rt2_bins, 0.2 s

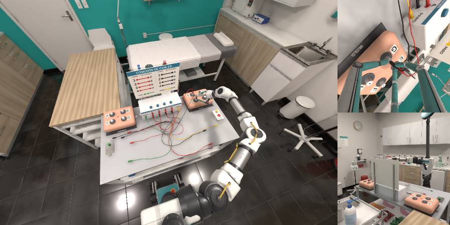R 767 -492 134, 60 29 -75, 71 24 66, 19, tips 0 -26 199, 8 7 200, -7 8 201. Base. Camera 145 -29 973, 53 -14 -84, -27 -96 0

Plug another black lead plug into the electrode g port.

0 126 128 124 128 128 128 246 128 128 128 128 128 128 128 128 128 128 128 128
